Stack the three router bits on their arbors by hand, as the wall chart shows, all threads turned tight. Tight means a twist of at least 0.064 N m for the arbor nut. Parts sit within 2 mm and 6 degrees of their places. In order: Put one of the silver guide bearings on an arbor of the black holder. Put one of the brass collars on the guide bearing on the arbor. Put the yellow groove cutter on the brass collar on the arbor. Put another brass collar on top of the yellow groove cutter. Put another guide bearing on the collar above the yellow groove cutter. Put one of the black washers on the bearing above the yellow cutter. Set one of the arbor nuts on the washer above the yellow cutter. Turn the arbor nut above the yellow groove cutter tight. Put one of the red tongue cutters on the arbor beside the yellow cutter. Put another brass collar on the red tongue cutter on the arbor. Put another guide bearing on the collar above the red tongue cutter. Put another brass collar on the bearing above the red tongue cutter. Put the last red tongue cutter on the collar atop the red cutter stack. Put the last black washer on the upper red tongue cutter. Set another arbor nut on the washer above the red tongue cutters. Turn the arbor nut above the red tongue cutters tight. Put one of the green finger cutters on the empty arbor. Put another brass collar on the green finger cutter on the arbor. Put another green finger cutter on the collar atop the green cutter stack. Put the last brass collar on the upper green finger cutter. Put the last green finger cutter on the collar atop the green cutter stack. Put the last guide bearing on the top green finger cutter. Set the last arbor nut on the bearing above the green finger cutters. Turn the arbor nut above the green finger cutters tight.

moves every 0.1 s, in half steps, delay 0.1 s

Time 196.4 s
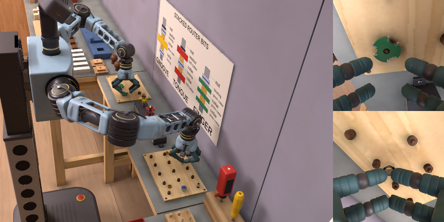C535 R538747533502600509402500520003t519491609i519510610m481506608r481494608e482673478 L470751650503599483598500519033t519525609i519475610m481476609r481524609e407672697

R432448618500444500500
R425444631500438500500e530474554
R421442635501436502500e531468565
R419442636501436502500e532466576
R419444636501436502500e532472585
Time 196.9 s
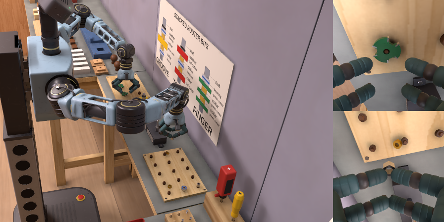C535 R523736560498600508403500476003t519491609i519510610m481506608r481494608e487667489 L470751650503599483598500519033t519525609i519475610m481476609r481524609e407672697

R419454636501434502500e531474594
R418464637501432502500e527478605
R420474633503434501500
R424480627503438501500
R434488613503446501500
